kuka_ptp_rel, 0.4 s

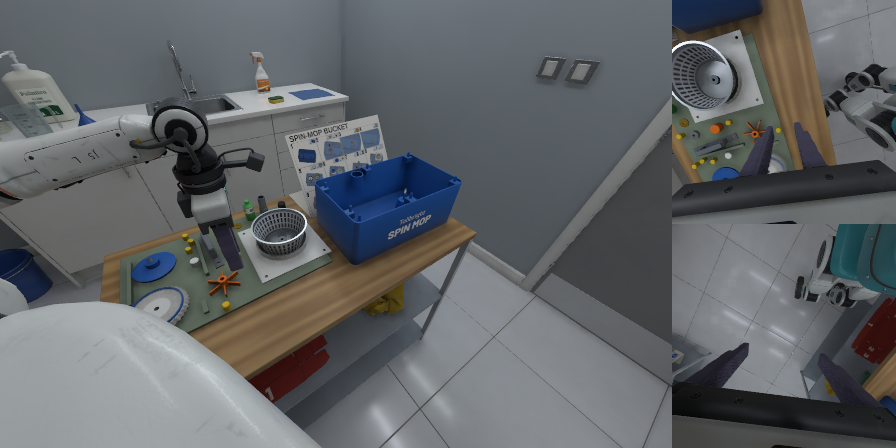R joints 121 73 -87 127 -62 109 -121, 301 -300 322, 0 0 -100, 0 100 0, 128. L joints 101 95 -91 127 -84 98 2, 301 409 200, 0 -1 -100, -50 -86 1, 38. Torso joints 391. Base. Head 34 40. Camera 140 48 569, 63 43 -65, 56 -83 0

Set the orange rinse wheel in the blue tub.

R: PTP_REL {A1 -0.12, A2 -0.04, A3 0.20, A4 -0.05, A5 0.03, A6 0.09, A7 0.03}
L: PTP_REL {A1 -3.23, A2 5.01, A3 -10.38, A4 -8.39, A5 -8.03, A6 -11.28, A7 -12.31}
